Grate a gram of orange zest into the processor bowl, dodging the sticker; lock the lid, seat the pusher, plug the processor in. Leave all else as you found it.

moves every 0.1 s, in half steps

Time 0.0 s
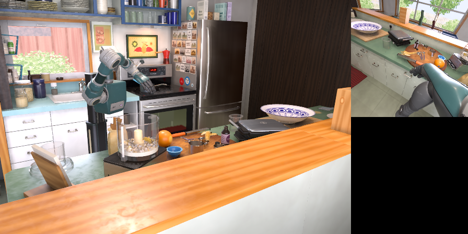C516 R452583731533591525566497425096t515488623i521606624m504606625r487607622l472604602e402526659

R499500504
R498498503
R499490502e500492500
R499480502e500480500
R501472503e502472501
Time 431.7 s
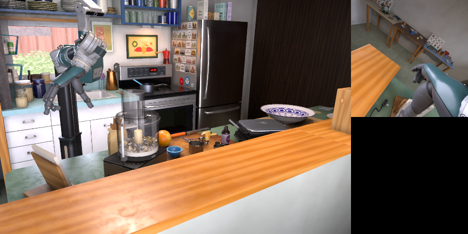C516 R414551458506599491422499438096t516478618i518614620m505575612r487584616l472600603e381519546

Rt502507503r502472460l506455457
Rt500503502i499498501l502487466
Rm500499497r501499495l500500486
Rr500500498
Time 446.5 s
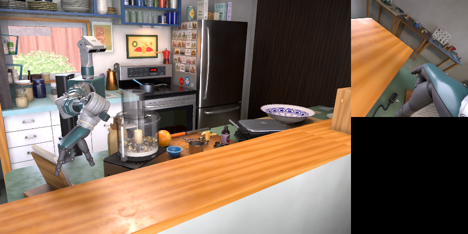C516 R414601458506599491422499438072t515488623i515605624m506544574r490540566l479539560e381568546

hold
hold
hold
hold
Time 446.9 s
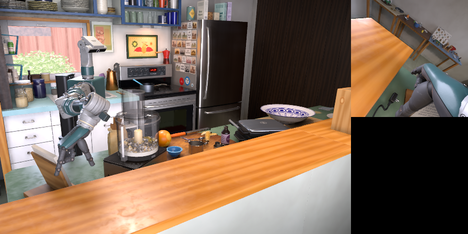C516 R414601458506599491422499438072t515488623i515605624m506544574r490540566l479539560e381568546

hold
hold
hold
hold
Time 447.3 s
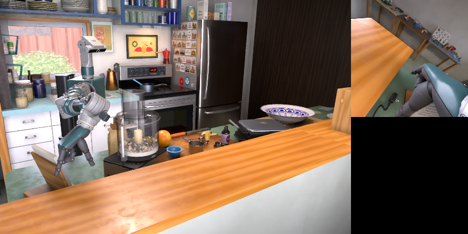C516 R414601458506599491422499438072t515488623i515605624m506544574r490540566l479539560e381568546

hold
hold
hold
hold
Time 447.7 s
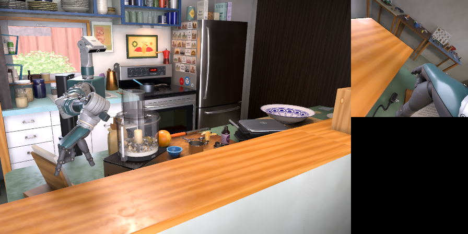C516 R414601458506599491422499438072t515488623i515605624m506544574r490540566l479539560e381568546

hold
hold
hold
hold
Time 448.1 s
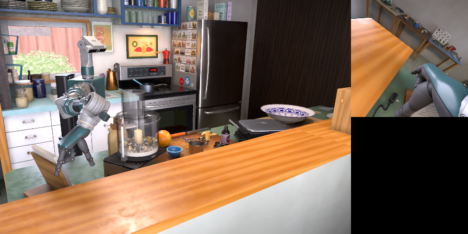C516 R414601458506599491422499438072t515488623i515605624m506544574r490540566l479539560e381568546

hold
hold
hold
hold
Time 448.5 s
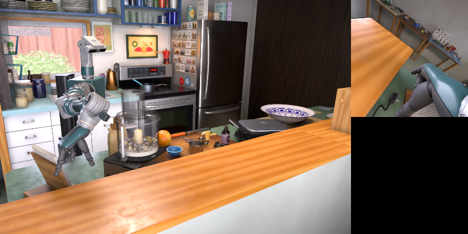C516 R414601458506599491422499438072t515488623i515605624m506544574r490540566l479539560e381568546

hold
hold
hold
hold
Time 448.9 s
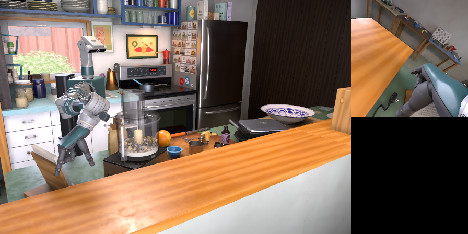C516 R414601458506599491422499438072t515488623i515605624m506544574r490540566l479539560e381568546

hold
hold
hold
hold
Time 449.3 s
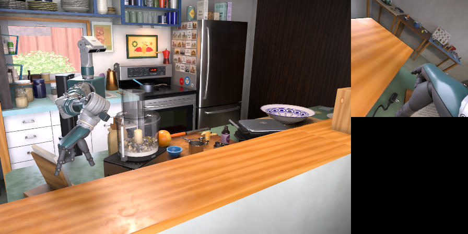C516 R414601458506599491422499438072t515488623i515605624m506544574r490540566l479539560e381568546

hold
hold
hold
hold
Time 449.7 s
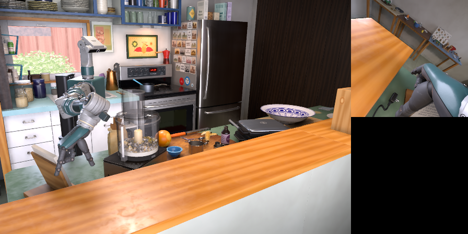C516 R414601458506599491422499438072t515488623i515605624m506544574r490540566l479539560e381568546

hold
hold
hold
hold
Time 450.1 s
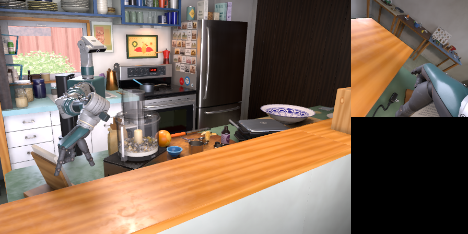C516 R414601458506599491422499438072t515488623i515605624m506544574r490540566l479539560e381568546

hold
hold
hold
hold
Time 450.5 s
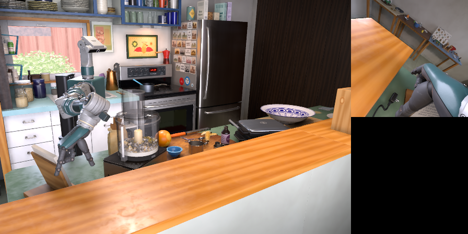C516 R414601458506599491422499438072t515488623i515605624m506544574r490540566l479539560e381568546

hold
hold
hold
hold
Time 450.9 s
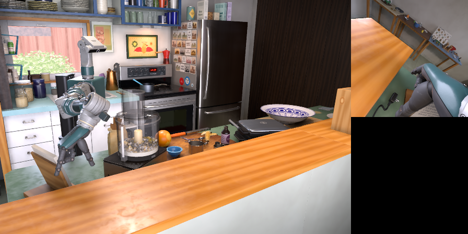C516 R414601458506599491422499438072t515488623i515605624m506544574r490540566l479539560e381568546

hold
hold
hold
hold
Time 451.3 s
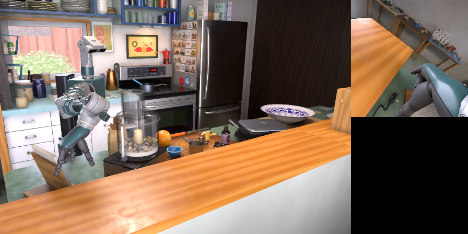C516 R414601458506599491422499438072t515488623i515605624m506544574r490540566l479539560e381568546

hold
hold
hold
hold
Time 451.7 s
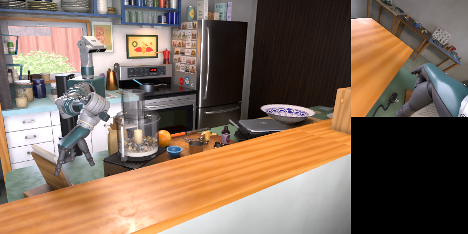C516 R414601458506599491422499438072t515488623i515605624m506544574r490540566l479539560e381568546

hold
hold
hold
hold
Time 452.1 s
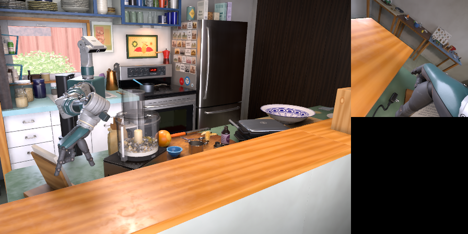C516 R414601458506599491422499438072t515488623i515605624m506544574r490540566l479539560e381568546

hold
hold
hold
hold
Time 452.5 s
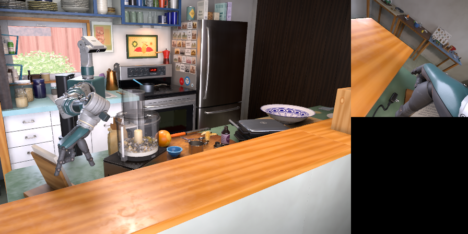C516 R414601458506599491422499438072t515488623i515605624m506544574r490540566l479539560e381568546

hold
hold
hold
hold
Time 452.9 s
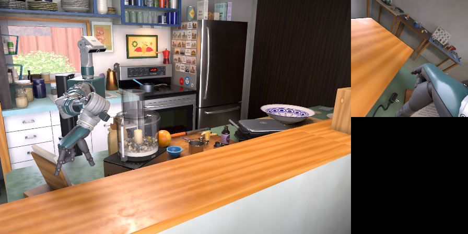C516 R414601458506599491422499438072t515488623i515605624m506544574r490540566l479539560e381568546

hold
R495530504503502502500t500502501i500499501
R492562502507502504500t500507502i500493502
R493574500508502506500t500512501i500489501
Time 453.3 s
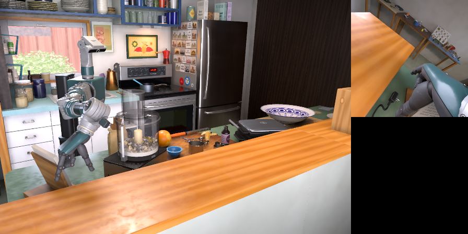C516 R414606458505600493421500439070t515489623i515604624m506544574r490540566l479539560e383570546

R493570500507502504500t500513501i500489501
R492564504505500503500t500510500i500488500
R489560509503500502500i500495500
R489554512i500495500
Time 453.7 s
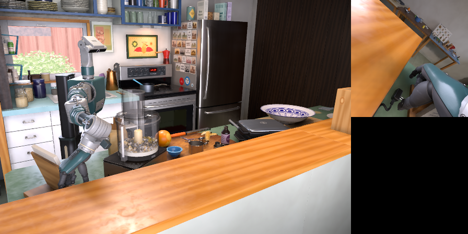C516 R413623457501600498421500439046t515505626i515588626m506544574r490540566l479539560e389575548

R491552513502500501500t500501498i500495500
R492550516
R493546514t500504500i500494500r500500499l500500499
R492526512t500501500i500499500l500500499
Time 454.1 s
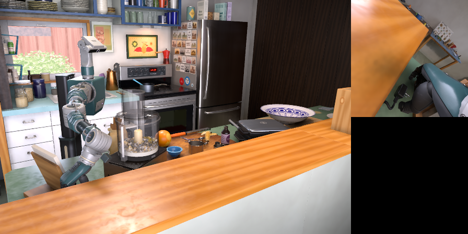C516 R411634459501600499421500439042t515506624i515583626m506544574r490540566l479539560e385580547

Rt500501500i500499500
Rt500509500i500493500m500500499r500500499l500500499
R496496507t500501500i500501500m500499500r500500501l500500501
Rt500502500m500500501r500500501
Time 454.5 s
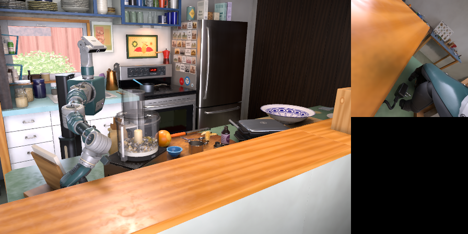C516 R411635459501600499421500439035t515511625i515579626m506544574r490540565l479539559e385580547

Rm500500501
hold
R496496507
hold
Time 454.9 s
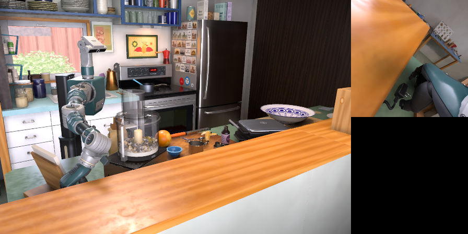C516 R411635459501600499421500439038t515511625i515583625m506544575r490540566l478539560e385580547

hold
hold
hold
hold
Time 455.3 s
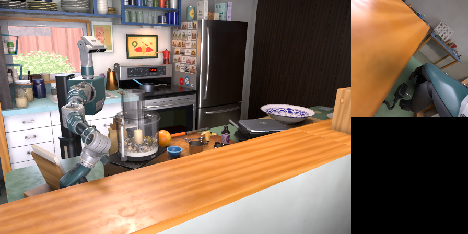C516 R411635459501600499421500439038t515511625i515583625m506544575r490540566l478539560e385580547

hold
hold
hold
hold
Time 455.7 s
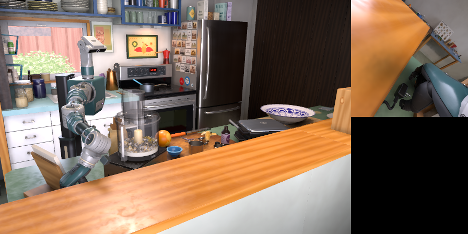C516 R411635459501600499421500439038t515511625i515583625m506544575r490540566l478539560e385580547

hold
hold
hold
hold
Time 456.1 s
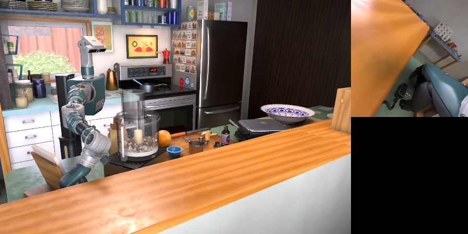C516 R411635459501600499421500439038t515511625i515583625m506544575r490540566l478539560e385580547

hold
hold
hold
hold
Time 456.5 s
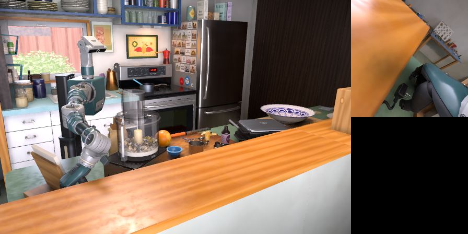C516 R411635459501600499421500439038t515511625i515583625m506544575r490540566l478539560e385580547

hold
hold
hold
hold
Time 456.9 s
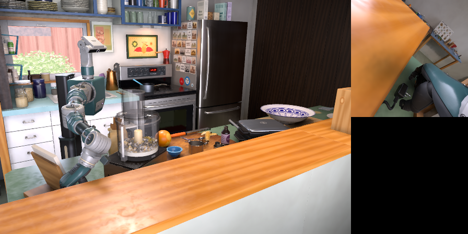C516 R411635459501600499421500439038t515511625i515583625m506544575r490540566l478539560e385580547

hold
hold
hold
hold
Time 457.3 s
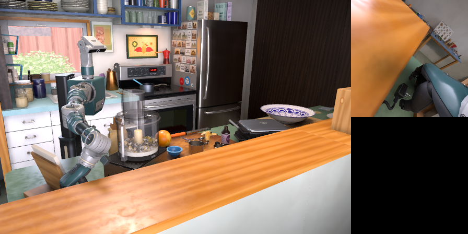C516 R411635459501600499421500439038t515511625i515583625m506544575r490540566l478539560e385580547

hold
hold
hold
hold
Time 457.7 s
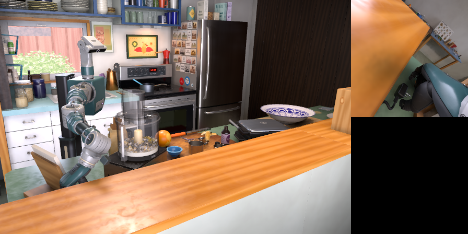C516 R411635459501600499421500439038t515511625i515583625m506544575r490540566l478539560e385580547

hold
hold
hold
hold
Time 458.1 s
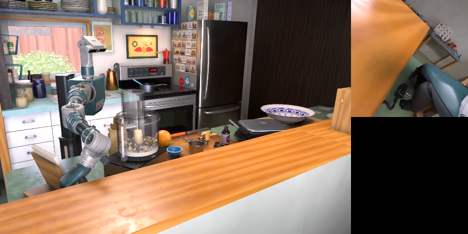C516 R411635459501600499421500439038t515511625i515583625m506544575r490540566l478539560e385580547

hold
hold
hold
hold
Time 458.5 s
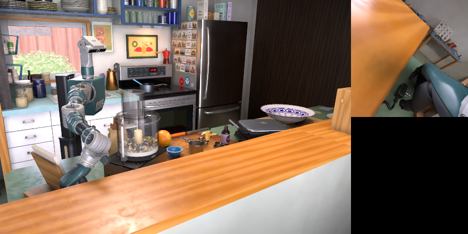C516 R411635459501600499421500439038t515511625i515583625m506544575r490540566l478539560e385580547

hold
hold
hold
hold
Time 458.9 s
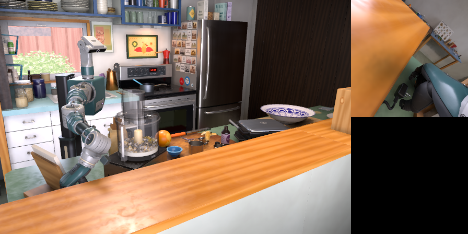C516 R411635459501600499421500439038t515511625i515583625m506544575r490540566l478539560e385580547

hold
hold
hold
hold
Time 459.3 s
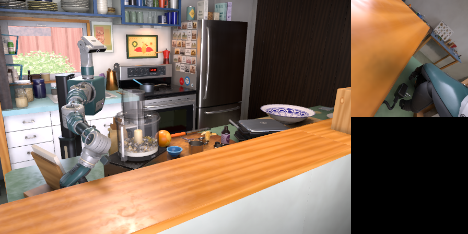C516 R411635459501600499421500439038t515511625i515583625m506544575r490540566l478539560e385580547

hold
hold
hold
hold
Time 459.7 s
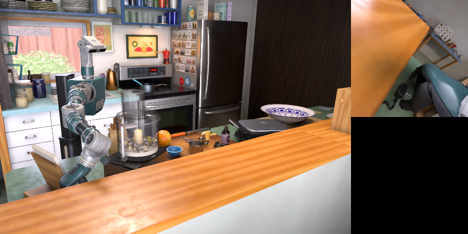C516 R411635459501600499421500439038t515511625i515583625m506544575r490540566l478539560e385580547

hold
hold
hold
hold
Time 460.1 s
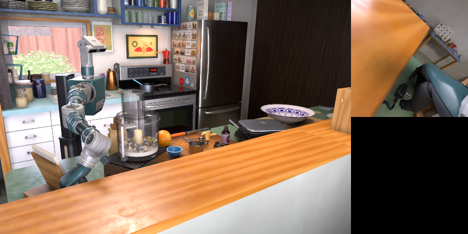C516 R411635459501600499421500439038t515511625i515583625m506544575r490540566l478539560e385580547

hold
hold
hold
hold
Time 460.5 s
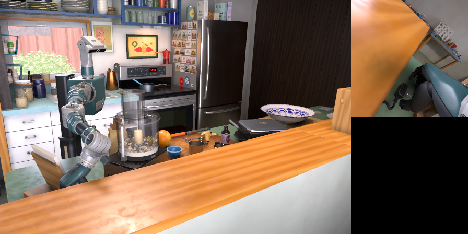C516 R411635459501600499421500439038t515511625i515583625m506544575r490540566l478539560e385580547

hold
hold
hold
hold
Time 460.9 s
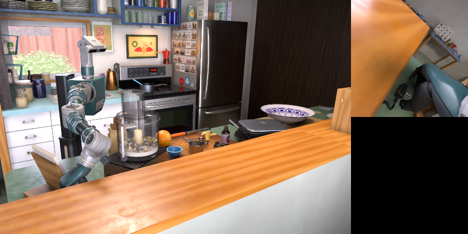C516 R411635459501600499421500439038t515511625i515583625m506544575r490540566l478539560e385580547

hold
hold
hold
hold
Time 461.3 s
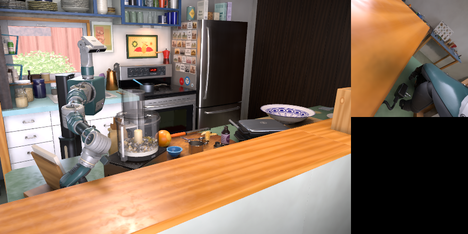C516 R411635459501600499421500439038t515511625i515583625m506544575r490540566l478539560e385580547

hold
hold
hold
hold
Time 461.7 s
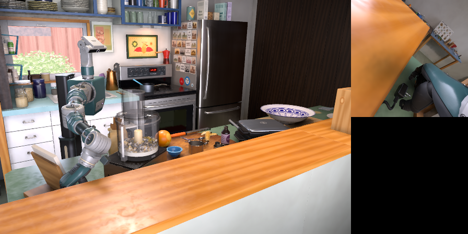C516 R411635459501600499421500439038t515511625i515583625m506544575r490540566l478539560e385580547

hold
hold
hold
hold
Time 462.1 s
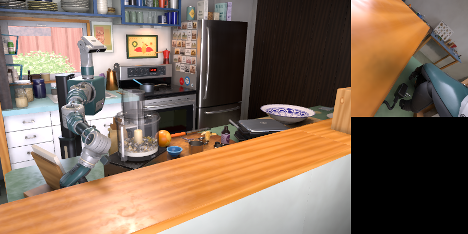C516 R411635459501600499421500439038t515511625i515583625m506544575r490540566l478539560e385580547

hold
hold
hold
hold
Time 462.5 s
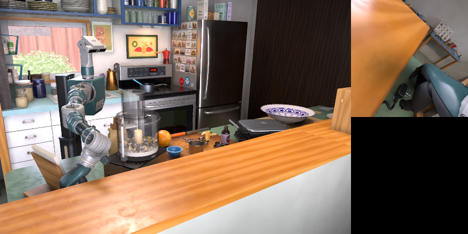C516 R411635459501600499421500439038t515511625i515583625m506544575r490540566l478539560e385580547

hold
hold
hold
hold
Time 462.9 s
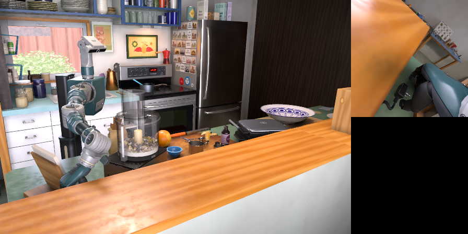C516 R411635459501600499421500439038t515511625i515583625m506544575r490540566l478539560e385580547

hold
hold
hold
hold
